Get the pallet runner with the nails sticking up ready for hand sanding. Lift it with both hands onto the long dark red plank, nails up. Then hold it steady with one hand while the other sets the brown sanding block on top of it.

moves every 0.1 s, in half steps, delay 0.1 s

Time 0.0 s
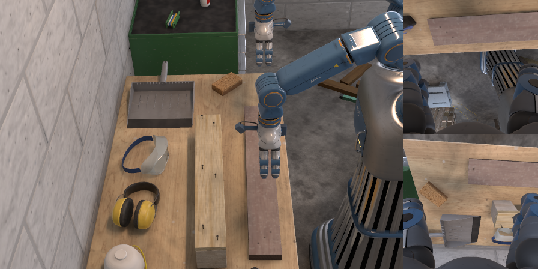C543 R536781660500600500496500400115t500428616i515570617m485570617e604692675 L530781534500600500504500600115t500572616i515429617m485429617e601698544

hold
R494502496498508500500i500499500m500499500 L494502496498508500500
R483506487498518502500 L485506489494518500500
R470512478496528504500 L475512482492526501500
R460514469494532504500t500501500 L466516477490532501500
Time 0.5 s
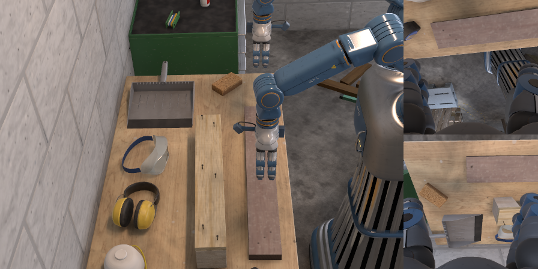C543 R533782657499600498484498401115t500428616i515569618m485569618e601694673 L527782532500600496516504599115t500572616i515429617m485429617e598700544

R454516466494534504500 L460516473490534501500
R452518466496536504500 L460516473490534501500
R455518464496536504500 L460518471490534501500
R455516464494534504500 L460518473490534501500
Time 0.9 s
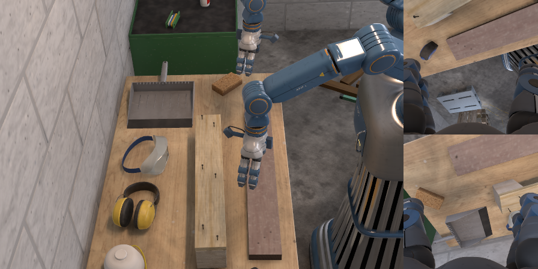C543 R522786650496600495458494409115t500429616i515569618m485569618e594700667 L518786526497599489541511591115t500572616i515429617m485429617e592707543

R455516464494534504500 L462516473490534501500
R454516466494534506500 L462516473490534501500
R454516466494534506500 L460518473490532501500
R455516464494534504500 L460518471488532501500
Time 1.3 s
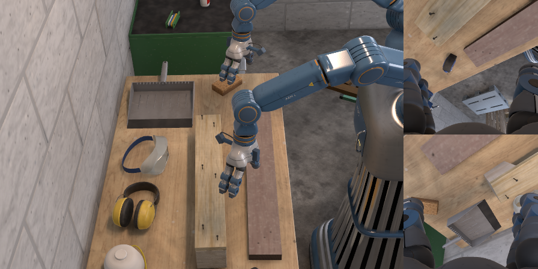C543 R512790642491599492436488424115t500429616i515569618m485569618e587707661 L509790520493598483562518576115t500572616i515429617m485429617e586716543

R455518464496534504500 L460518473490534501500
R454518466496534504500 L460516473490534501500
R454518466494534504500 L462518471490534501500
R455518464494534506500 L462520473490534501500
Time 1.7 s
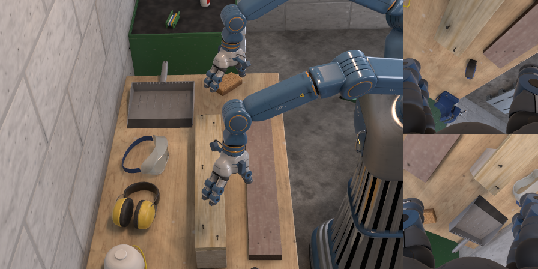C543 R502794634487599491419484444115t500429616i515569618m485569618e581717654 L500794514488597477579523556115t500572616i515429617m485429617e581726542

R456520467496536506500 L464524475490534501500
R458524467496536504500 L466528475488532501500
R460530469494534504500 L468532475488532501500
R464538473494534504500 L471536482490534501500
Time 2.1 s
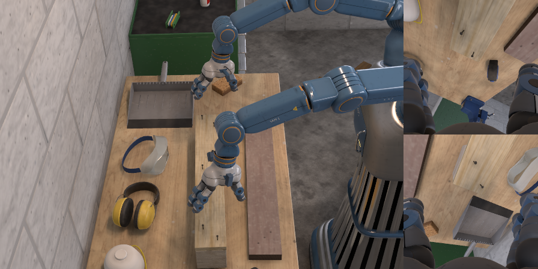C543 R492800627482598491407480468115t500429616i515569618m485569618e577731647 L492800508482595473591527532115t500572616i515429617m485429617e576738543

R471542480494534506500 L479538486490534501500
R481542487494534506500 L487538489490534501500
R491534491496530504500 L492530493492530501500
R496526496496522502500 L498522498494522502500
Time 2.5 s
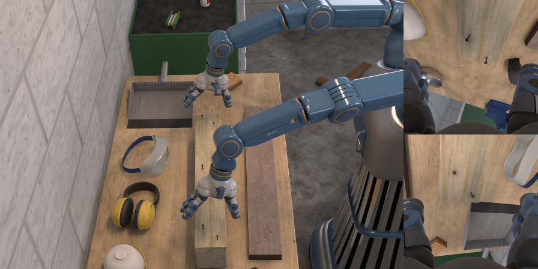C543 R488809624477597493403477493115t500429616i515569618m485569618e574741644 L489809506474593472596528507115t500572616i515429617m485429617e576743541

R498514498498514502500 L500514500496512502500
R500506502
R502500500 L502498502500502500500
hold
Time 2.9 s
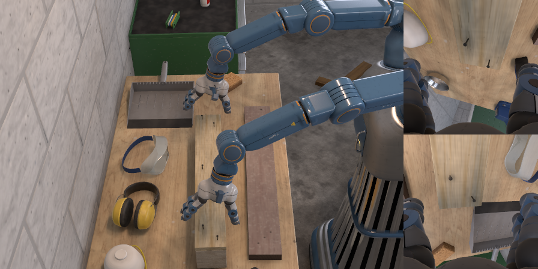C543 R487811623476597493403476500115t500429616i515569618m485569618e574742643 L488810506472592472596529501115t500572616i515429617m485429617e576742540

hold
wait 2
R502498500 L502498498
hold
hold
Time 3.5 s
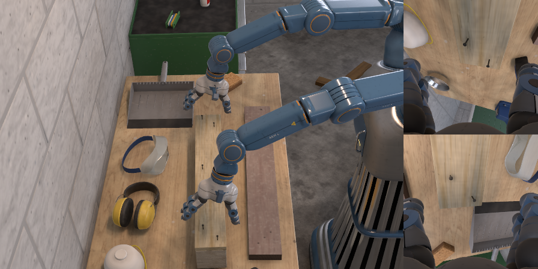C543 R488811623476597493403476499115t500429616i515569618m485569618e574741643 L489810506472592472596529501115t500572616i515429617m485429617e576742540

hold
R502526500t500502500i500497500m500497500 L500528500t500498500i500504500m500504500
R502554500t500505500i500495500m500495500 L500558502t500495500i500505500m500505500
R502570500t500505500 L500578500t500495500i500505500m500505500
R500570500t500505500i500496500m500496500 L500578500t500495500i500504500m500504500
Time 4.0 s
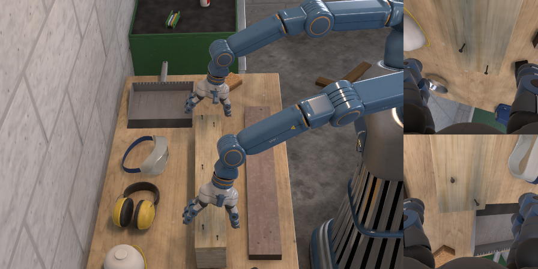C543 R488819623476597493403476499111t500432616i515566618m485566618e574747643 L488819506472592473596529501113t500569616i515434618m485434618e575749541

R502560502t500505500i500496500m500496500 L502566500t500495500i500504500m500504500
R502544500t500505500i500496500m500496500 L502548500t500495500i500504500m500504500
R502526500t500505500i500496500m500496500 L502530500t500496500i500504500m500504500
R502516500t500504500i500496500m500496500 L502516500t500496500i500504500m500504500
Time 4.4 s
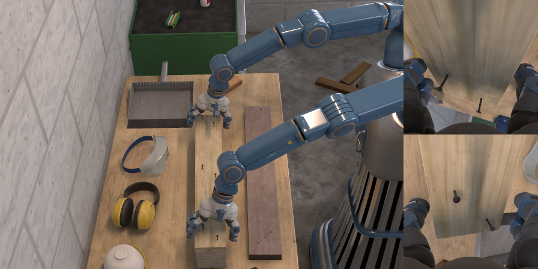C543 R488830623476597493403476499100t500438616i515561618m485561618e573755643 L489832506472592472596529501102t500563616i515438618m485438618e574758542

Rt500504500i500496500m500496500 Lt500496500i500499500m500504500
Rt500504500i500496500m500496500 L502502500t500496500m500504500
Rt500504500i500496500m500496500 Lt500496500m500498500
Rt500504500i500496500m500496500 Lt500496500m500498500
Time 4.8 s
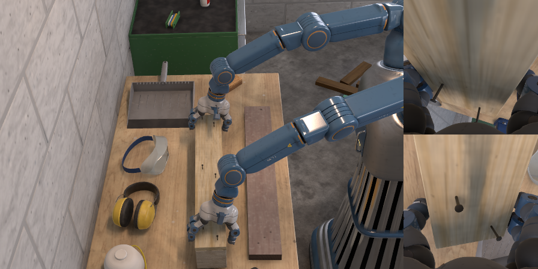C543 R488832623476597493403476499093t500442616i515557618m485557618e573756643 L488833506472592472596529501097t500559616i515439618m485441618e574759542

Rt500504500i500496500m500496500 Lt500496500
Rt500504500i500501500m500500499 Lt500496500
Rt500505500i500497500m500497500 Lt500496500i500499500
Rt500516500i500487501m500488501 Lt500496500
Rt500526497i500477499m500478499 Lt500501500
Rt500528496i500476499m500476499 Lt500491500i500510502m500509501
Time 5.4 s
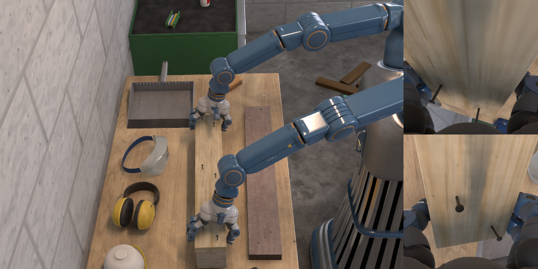C543 R488832623476597493403476499084t500448616i515554618m485554618e573756643 L489833506472592472596529501093t500553616i515436618m485439618e574759542

Rt500529494i500475497m500475497 Lt500480498i500519502m500518502
Lt500471495i500526502m500525501
hold
Lt500470493i500522500m500524499
R502496500 L502498500
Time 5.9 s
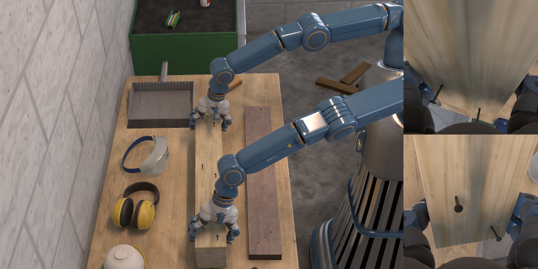C543 R488832623477597493403477499083t500448616i515553618m485553617e573756643 L488833506473592472596529501086t500551616i515443618m485443618e574759542

R502484500 L504488500
R506470500 L506472500i500519500
R510450501 L510452501
R520436504 L516436503
